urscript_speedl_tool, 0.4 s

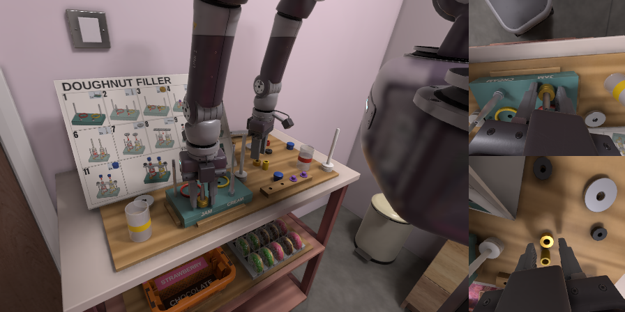R 106 380 713, -1 100 0, 48 1 87, 40. L -50 373 450, 0 100 -1, -95 0 -32, 33. Base. Camera 438, 3 49 87, 100 -7 0

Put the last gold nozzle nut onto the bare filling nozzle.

speedl(in_tool([0.000, 0.000, 0.000, 0.00, 0.00, 0.00]), a=5) # right
rq_move(147) # right
speedl(in_tool([0.000, 0.000, 0.000, 0.00, 0.00, -0.02]), a=5) # left
rq_move(254) # left
set_base([0.000, 0.000, 0.000])
